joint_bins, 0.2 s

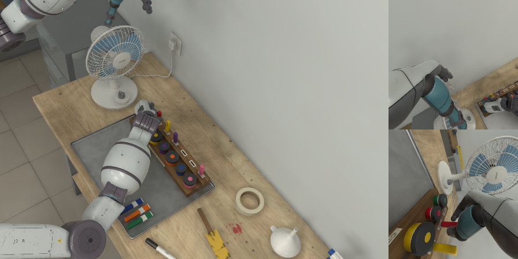R joints 60 21 -53 71 64 -39 -73, 895 12 102, 70 3 -71, 2 100 7, 8, tips 23 38 154, 23 78 156, 9 55 84. L joints 91 15 -35 79 37 -110 32, 817 92 581, 0 0 -100, -100 0 0, 119, tips 21 14 152, 30 -130 154, 6 -130 154. Torso joints 562. Base. Camera 283 -814 1371, 44 43 -79, 79 -60 12

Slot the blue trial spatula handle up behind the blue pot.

128 128 128 128 128 128 128 21 128 129 127 129 127 128 128 128 129 128 128 128 128 128 128 128 255 128 128 128 128 128 128 128 128 128 128 128 128 128
